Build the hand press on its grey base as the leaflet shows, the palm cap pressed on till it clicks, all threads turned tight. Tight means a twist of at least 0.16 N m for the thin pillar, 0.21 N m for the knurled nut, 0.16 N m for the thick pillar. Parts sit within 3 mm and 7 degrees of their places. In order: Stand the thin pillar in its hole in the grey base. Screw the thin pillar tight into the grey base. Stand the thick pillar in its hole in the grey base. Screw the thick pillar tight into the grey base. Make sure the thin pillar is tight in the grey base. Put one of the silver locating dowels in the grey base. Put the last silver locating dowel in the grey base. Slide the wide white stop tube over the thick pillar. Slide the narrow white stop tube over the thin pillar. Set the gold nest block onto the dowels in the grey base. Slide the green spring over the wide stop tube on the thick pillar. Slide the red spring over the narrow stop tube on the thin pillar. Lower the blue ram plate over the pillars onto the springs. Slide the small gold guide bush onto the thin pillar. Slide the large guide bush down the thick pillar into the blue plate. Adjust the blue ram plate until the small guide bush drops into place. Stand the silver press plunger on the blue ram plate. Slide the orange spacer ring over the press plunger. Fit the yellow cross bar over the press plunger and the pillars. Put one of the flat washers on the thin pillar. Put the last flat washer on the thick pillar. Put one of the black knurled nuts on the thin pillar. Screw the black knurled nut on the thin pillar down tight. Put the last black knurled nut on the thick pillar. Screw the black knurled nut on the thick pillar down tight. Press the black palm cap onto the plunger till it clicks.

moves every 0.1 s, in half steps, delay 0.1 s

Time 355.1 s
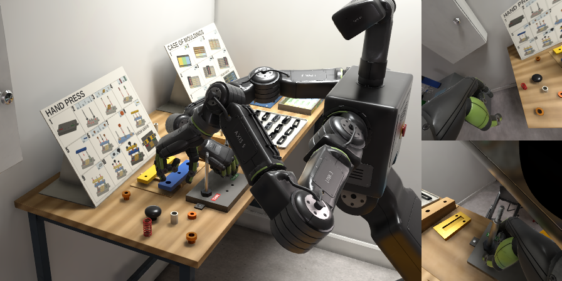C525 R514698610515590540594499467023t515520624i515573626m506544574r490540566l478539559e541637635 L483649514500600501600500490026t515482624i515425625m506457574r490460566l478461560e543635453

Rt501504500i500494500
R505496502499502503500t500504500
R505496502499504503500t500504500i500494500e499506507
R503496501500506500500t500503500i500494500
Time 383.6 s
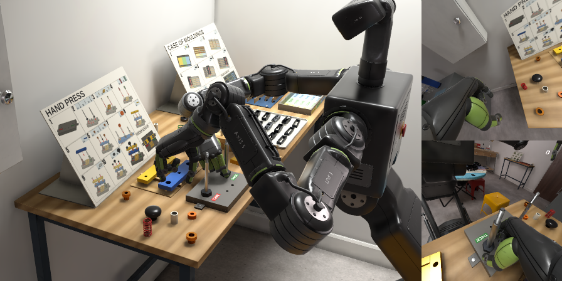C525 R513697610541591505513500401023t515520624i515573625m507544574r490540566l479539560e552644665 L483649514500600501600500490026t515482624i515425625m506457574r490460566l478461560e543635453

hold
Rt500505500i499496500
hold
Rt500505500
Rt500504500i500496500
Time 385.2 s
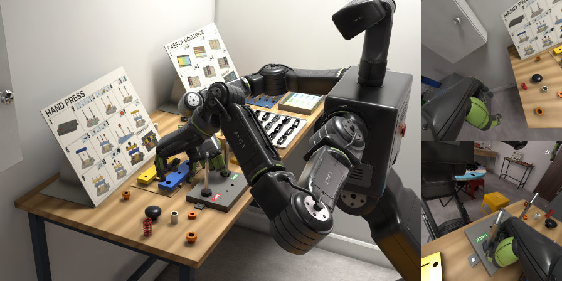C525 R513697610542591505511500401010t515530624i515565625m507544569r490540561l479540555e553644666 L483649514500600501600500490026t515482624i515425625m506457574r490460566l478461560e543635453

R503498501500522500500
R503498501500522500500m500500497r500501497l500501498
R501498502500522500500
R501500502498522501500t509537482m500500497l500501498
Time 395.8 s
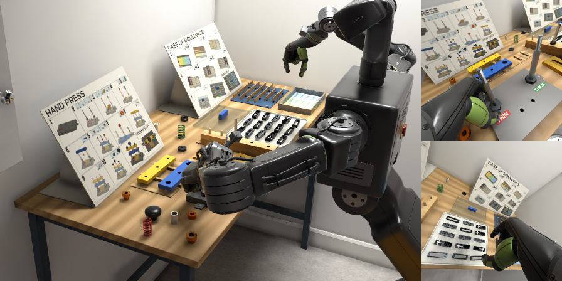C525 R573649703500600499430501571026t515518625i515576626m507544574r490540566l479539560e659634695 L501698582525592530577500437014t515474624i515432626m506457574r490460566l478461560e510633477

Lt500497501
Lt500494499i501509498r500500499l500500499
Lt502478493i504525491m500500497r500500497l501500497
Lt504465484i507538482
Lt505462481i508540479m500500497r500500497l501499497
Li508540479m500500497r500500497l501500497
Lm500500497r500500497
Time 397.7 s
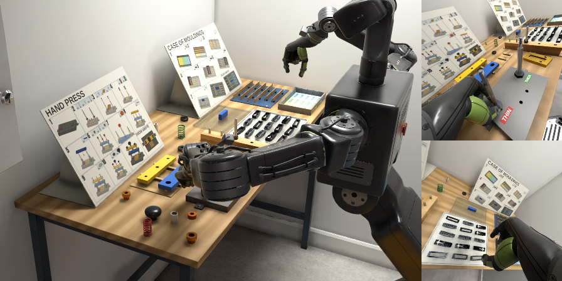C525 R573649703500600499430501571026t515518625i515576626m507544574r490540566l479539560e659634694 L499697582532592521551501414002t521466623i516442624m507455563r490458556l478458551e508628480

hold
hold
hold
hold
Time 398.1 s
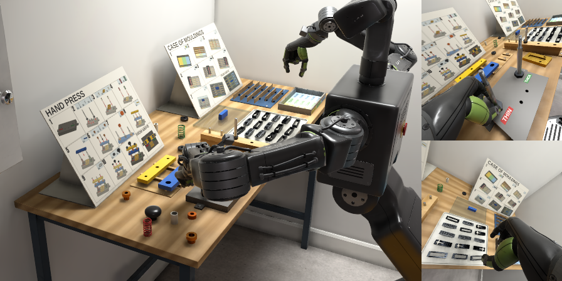C525 R573649703500600499430501571026t515518625i515576626m507544574r490540566l479539560e659634694 L499697582532592521552502415002t521466623i516442624m507455562r490457556l478458551e509628480

L500500500499510498500
L500500500498518496500
L500500500498522496500
L499498498500498500500
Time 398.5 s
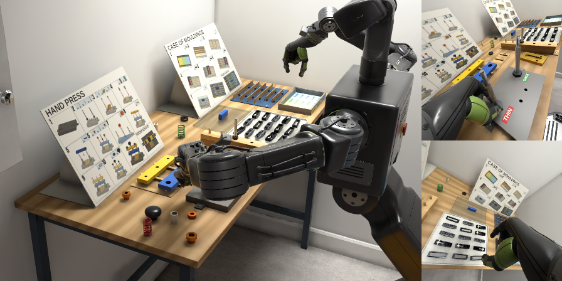C525 R573649703500600499430501571026t515518625i515576626m507544574r490540566l479539560e659634694 L499697582535592518544501410003t523467623i516443624m507455562r490457556l478458551e507629481

hold
hold
hold
L500500500
L500500500500502500500
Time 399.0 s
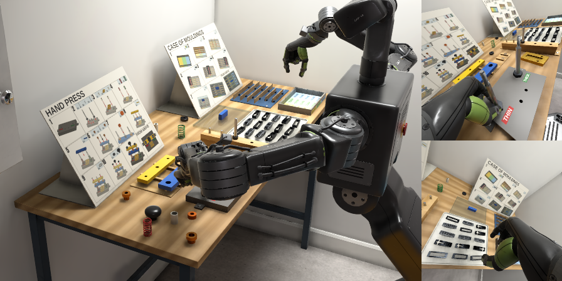C525 R573649703500600499430501571026t515518625i515576626m507544574r490540566l479539560e659634694 L499697582533592520548501413003t522467623i516443624m507455562r490457556l478458551e508628481

L500500500500510500500
L498500501499518498500
L500500500499524498500
L501498502499526498500
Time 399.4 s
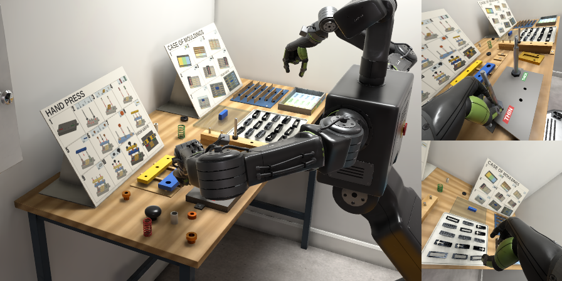C525 R573649703500600499430501571026t515518625i515576626m507544574r490540566l479539560e659634694 L499697582535592516539501408003t524468624i516443624m507455562r490457556l478458551e507629482

L503498501499520498500
L504498500499514498500
L504498500499512498500
L502498499500500500500
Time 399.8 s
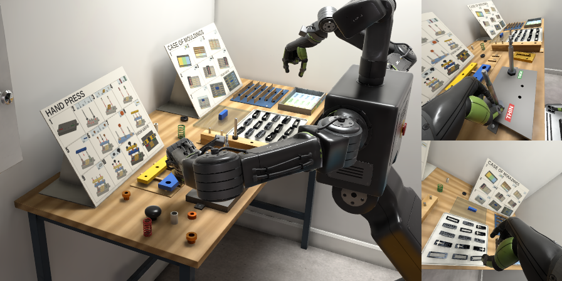C525 R572649703500600499430501571026t515518625i515576626m507544574r490540566l479539560e659634694 L498697583537592513530501405004t527468624i516443624m507455562r490457556l478458551e506631483

hold
hold
hold
hold
Lt496464482
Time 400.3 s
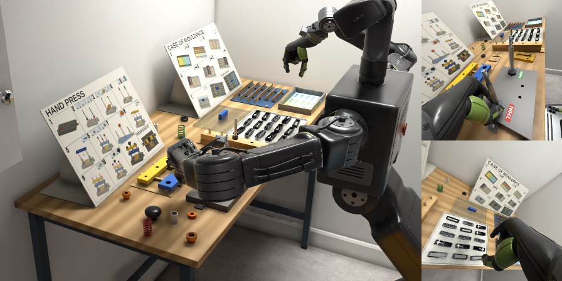C525 R573649703500600499430501571026t515518625i515576626m507544574r490540566l479539560e659634694 L498697582536592514532501405004t526468624i516443624m507455562r490457556l478458551e506630483

Lt497468486i506527485m500500502r500500501l500501501
Lt494486495i502509495r500500503l500500503
Lt491508501i499488501m500501506r500502507l501502507
Lt490515501i499482501m499501509r500503508l501502507
Lt488516501i499480502r500502506
Lt490514500i499488501m500500505r500501503l500501503
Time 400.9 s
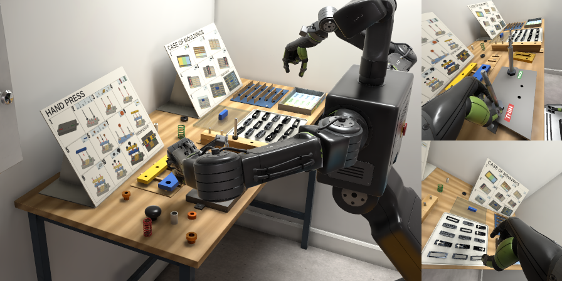C525 R573649703500600499430501571026t515518625i515576626m507544574r490540566l479539560e659634694 L498697583537592513532501405018t519476624i515430625m506456570r490460564l479460558e506630483

Lt496505499i500497500r500500502
Lt500499500i500501500m500500502
L501492497
L501484497i500501500
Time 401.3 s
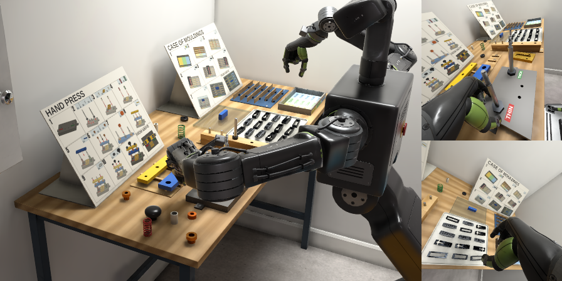C525 R573649703500600499430501571026t515518625i515576626m507544574r490540566l479539560e659634694 L498697583537592513532501405028t513484624i515424625m506456574r490460566l478461560e506630483

L500470500t501499500
L500456500
L501436497
L501416497
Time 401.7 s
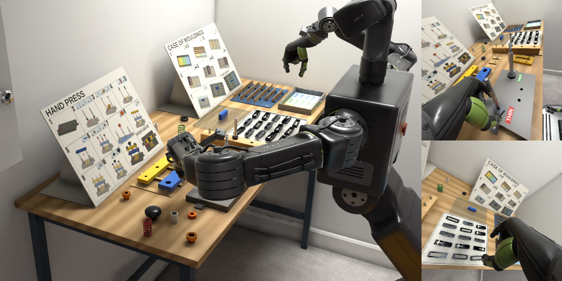C525 R573649703500600499430501571026t515518625i515576626m507544574r490540566l479539560e659634694 L498690583536592513532501405027t515482624i515424625m506456574r490460566l478461560e507628481

L502402499e509464491
L502398499e508460494
L502406499
L502422499
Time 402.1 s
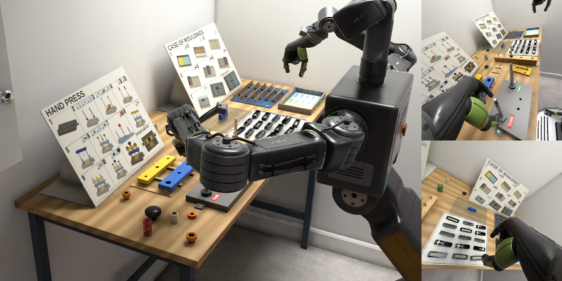C525 R573648703500600499430501571026t515518625i515576626m507544574r490540566l479539560e659634694 L498669582536592513532501405027t515482624i515424625m506456574r490460566l478461560e509620480

L502452499
L500478500
hold
hold
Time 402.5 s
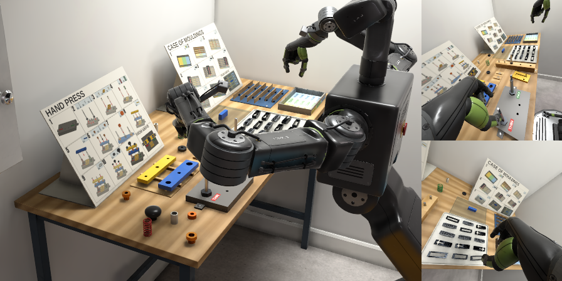C525 R573649703500600499430501571026t515518625i515576626m507544574r490540566l479539560e659634694 L498661583536592513532501405027t515482624i515424625m506456574r490460566l478461560e509619480

hold
L501500497t500501500i500498500m500500501
Lt500508502i501490502m500501512r500500504l501501501
Lt500519501i502483501m498486534r499497528l501502516
Lt501526499i505475499m498455547r497470552l499488540
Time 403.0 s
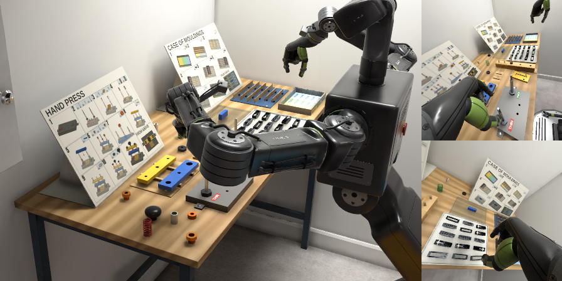C525 R573649703500600499430501571026t515518625i515576626m507544574r490540566l479539560e659634694 L498661582536592513532501405040t514490626i516415627m506456589r490461574l479463564e509619480

Lt501522497i505482498m498445536r496442549l493455546
Li504488498m500453517r499442527l493438527
Lm500475502r500461504l493450504
Lm500489500r501482498l499476494
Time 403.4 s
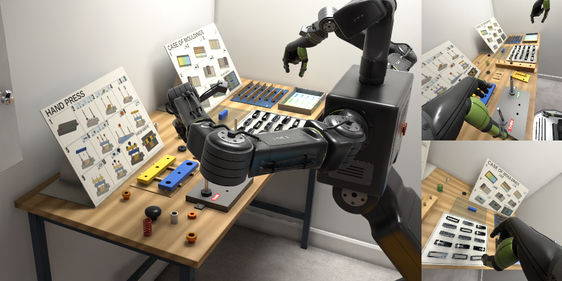C525 R573649703500600499430501571026t515518625i515576626m507544574r490540566l479539560e659634694 L498661582536592513532501405096t515511623i521395625m504398626r487401623l472406607e509619480

Ll500490495
Ll501494497
hold
hold
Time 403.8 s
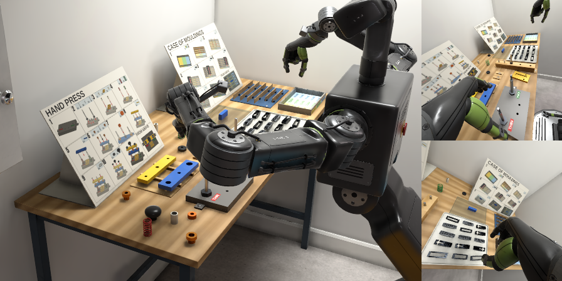C525 R573649703500600499430501571026t515518625i515576626m507544574r490540566l479539560e659634694 L498661582536592513532501405096t515512623i521396625m504394625r488393622l472396602e509619480

hold
L501478517501502502500t500496501i500502501m500502500r500503500l500502501
L504460540500504504500t500483502i500512501m500512500r500512500l500509505
L506468577498506510500
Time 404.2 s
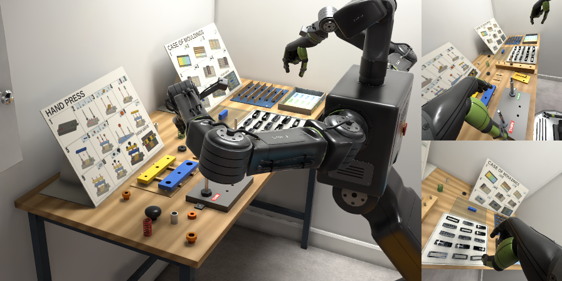C525 R573648703500600499430501571026t515518625i515576626m507544574r490540566l479539560e659634694 L499657586535593513530502405093t515507624i521400626m504398626r488397622l472398604e507617484

L505488608495508513500t500487500i500510499m500511499r500511500e458454602
L506496625493508514500t500490499i500508499m500512499r500512500l500509503
L507496627496508515500t499489500i500510500m500512500r500512500l500511503
L510496624497508517500t500486500i500512500m500512500r500511500l500510502
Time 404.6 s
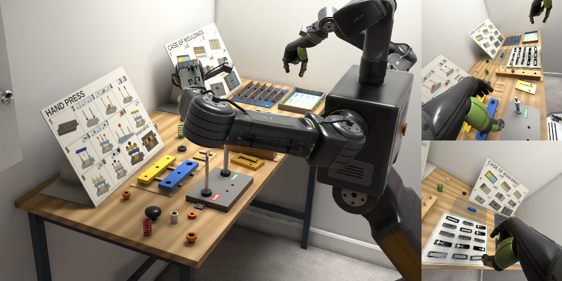C525 R573649703500600499430501571026t515518625i515576626m507544574r490540566l479539560e659634694 L500655611527596507524500403061t515490624i521414625m504414625r488413622l472411609e499608508

L509498622497508517500t500488500i500512500m500512500r500512500l500513500e490476629
L509496622499510516500t500490500i500512500m500512500r500512500l500511500e502478630
L508496625499510516500t500491500i500512500m500511500r500512500l500511500e511488630
L508498625499508516500t500495500i500507500m500508500r500508500l500507500e521496632
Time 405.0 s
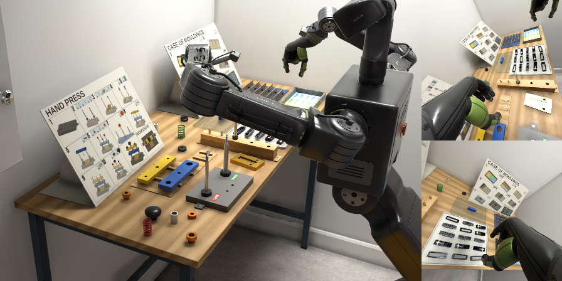C525 R573649703500600499430501571026t515518625i515576626m507544574r490540566l479539560e659634694 L501655638515599503517500401032t515476625i521429626m504429625r488428622l472425609e499604536

L509498622499508516500t501491498i500506499m500502500r500506500l500507500e531506629
L508498620499510516500t500497500i500503500m500504500r500505500e543512628
L508504618501510515500t501490497i500506498m500502499r500503500l500504500e549530627
L507534599500506513500t502477492i499513496m500507498e542560606
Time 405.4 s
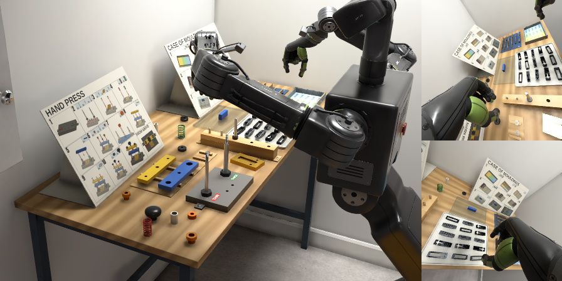C525 R573649703500600499430501571026t515518625i515576626m507544574r490540566l479539560e659634694 L503656665505600500510500400019t515469624i521436625m504434625r488435622l472432609e507607564

L503572572501504511500t500498500i500502500m500501500e530582581
L497604537501502506500t501491497i500505499m500503499e512588543
L496614511t498514505i501493503m500499502e500580518
L496594497t499511503e495568503
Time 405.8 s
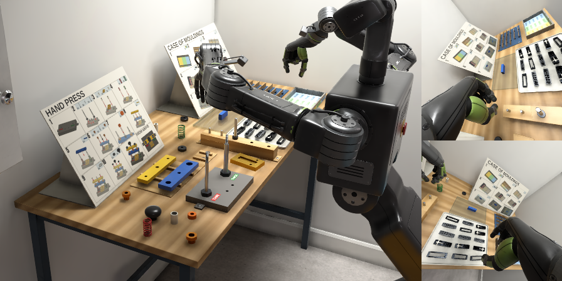C525 R573649703500600499430501571026t515518625i515576626m507544574r490540566l479539560e659633695 L503675675500600500507500400005t516459621i521442624m504437624r488435622l472433609e510624575

L500566496m500499501e497552499
L500536496i500498500e501530502
L501516497
hold
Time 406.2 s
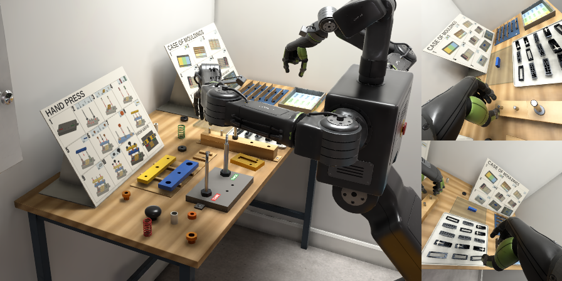C525 R573649703500600499430501571026t515518625i515576626m507544574r490540566l479539560e659633694 L503685675500600500507500400019t515471624i521436625m504436625r488435622l472433609e510632575

hold
L501498497
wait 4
L502496495
hold
hold
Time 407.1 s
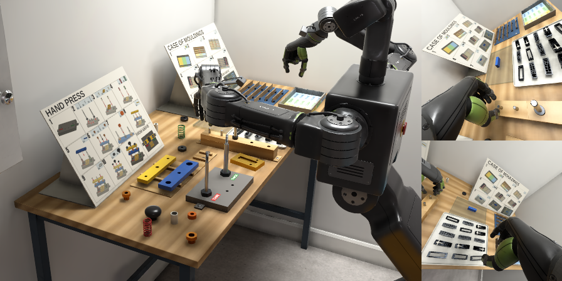C525 R573649703500600499430501571026t515518625i515576626m507544574r490540566l479539560e659633694 L503685675500600500508500400020t515471624i521436625m504436625r488435622l472433609e510632575

hold
L503506496
L502514495
L502522495
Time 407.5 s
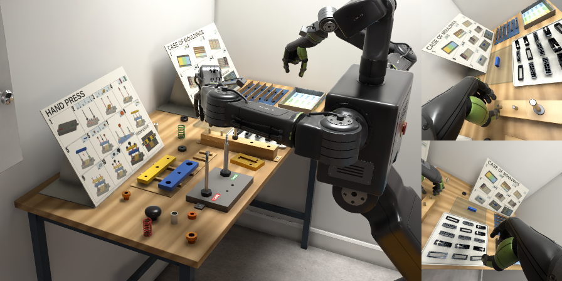C525 R573649703500600499430501571026t515518625i515576626m507544574r490540566l479539560e659633694 L503687675500600500507500400020t515471624i521436625m504436625r488435622l472433609e510633574

L502526495
L502524495
L500518496
hold
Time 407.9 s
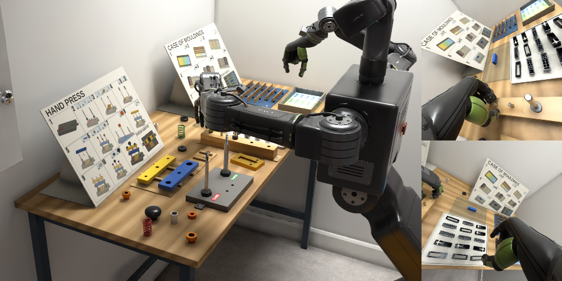C525 R573649703500600499430501571026t515518625i515576626m507544574r490540566l479539560e659633694 L503692674500600500507500400020t515471624i521436625m504436625r488435622l472433609e509636574

L501502497
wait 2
Lt500495500i500504500m500505500r500506500l501506500
hold
Lt500495500i500505500r500506500l500506500
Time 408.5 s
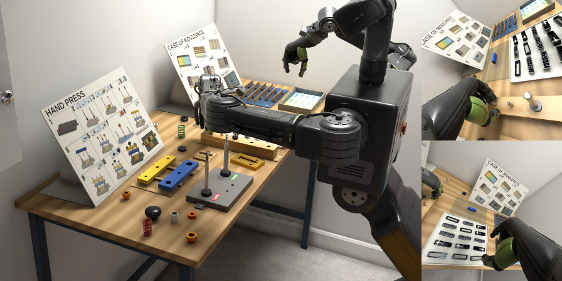C525 R573649703500600499430501571026t515518625i515576626m507544574r490540566l479539560e659633694 L503693674500600500507500400016t515469624i521438625m504438625r488438622l472436609e509636574

Lt500496500i500505500m500505500r500506500l500505500
Lt500496500i500505500m500505500r500506500l500505500
Lt500496500i500505500m500505500r500506500l500506500
Lt500496500i500505500m500505500r500505500l500505500
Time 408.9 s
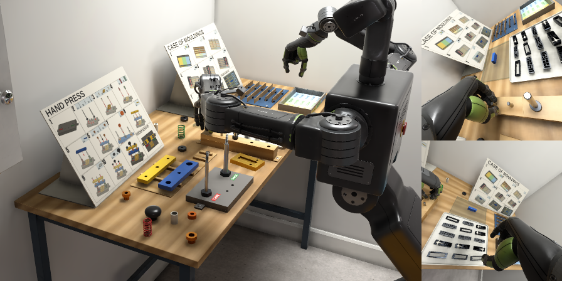C525 R573649703500600499430501571026t515518625i515576626m507544574r490540566l479539560e659633694 L503693674500600500507500400004t515463624i521443625m504444625r488445622l472443609e509636574

Lt500496500i500503500m500505500
Lt500495500i500500499
Lt500497499i499503499m500501499r500503499l500503500
Lt500495498i499504499
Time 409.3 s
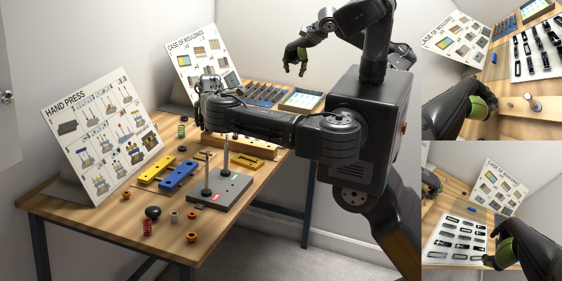C525 R573649703500600499430501571026t515518625i515576626m507544574r490540566l479539560e659633694 L503693674500600500507500400000t515461625i521445626m504448626r488449622l472447609e509636574

hold
Lt500494498i500506498m501503499r500502500l501502500
L501496497t500495499i500505499
L501486497
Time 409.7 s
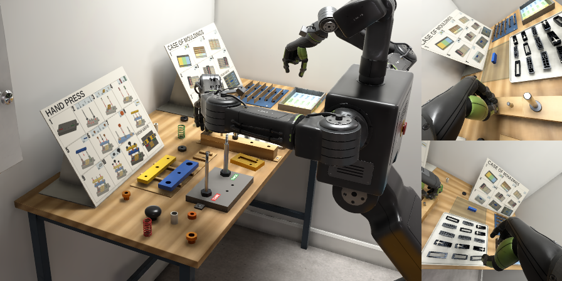C525 R573649703500600499430501571026t515518625i515576626m507544574r490540566l479539560e659633694 L503693674500600500507500400000t515460624i521446626m504447626r488452621l472450610e509636574

L501474497
L503462496
L508452494
L524434486
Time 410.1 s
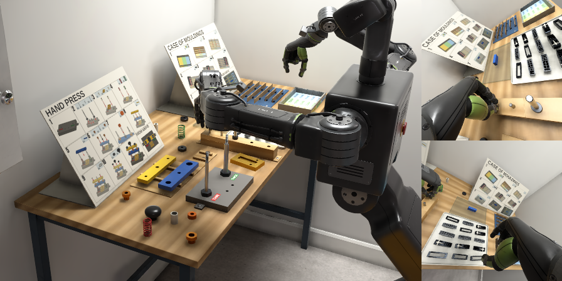C525 R573649703500600499430501571026t515518625i515576626m507544574r490540566l479539560e659633694 L504687674500600500508500400000t515460625i521447626m504447626r488453621l473451610e509632573

L545418479e490438483
L558404473e491426477
L562400464e493432477
L558406446498502501500t500494498i499505498m500503499
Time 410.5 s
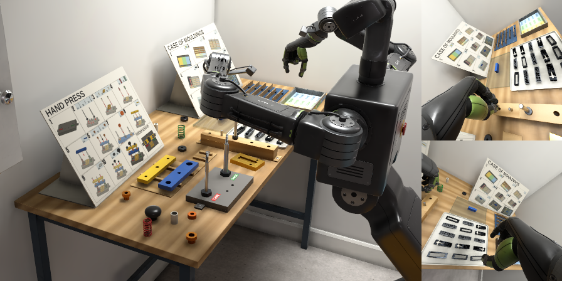C525 R573649703500600499430501571026t515518625i515576626m507544574r490540566l479539560e659634694 L513669670500600501508501400000t515460625i521447626m504447626r488453621l473451610e506618568

L548424424497506499500
L527456399499510498500
L510486380499512498500e461492399
L499502372499514498500e465500388
